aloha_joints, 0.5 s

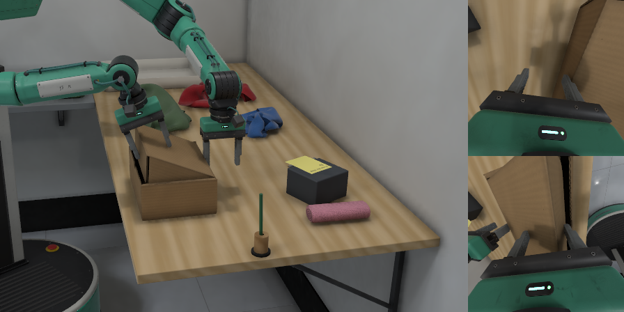R joints 38 -6 -47 70 27 -82 78, 618 126 898, 17 27 -95, -49 -81 -32, 74. L joints 54 26 -65 54 59 -77 -7, 708 286 843, 0 1 -100, -51 -86 -1, 70. Torso joints 798. Base. Camera 1849 -852 1523, -64 67 -38, 71 70 2
[0.941, 0.461, -1.138, 0.939, 1.038, -1.342, -0.115, 0.64, 0.658, -0.099, -0.829, 1.218, 0.475, -1.423, 1.367, 0.67, 0.798, 0.000, 0.000, 0.000]

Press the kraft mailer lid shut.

[0.940, 0.461, -1.137, 0.941, 1.040, -1.342, -0.114, 0.64, 0.713, -0.152, -0.872, 1.054, 0.458, -1.568, 1.375, 0.90, 0.798, 0.000, 0.000, 0.000]
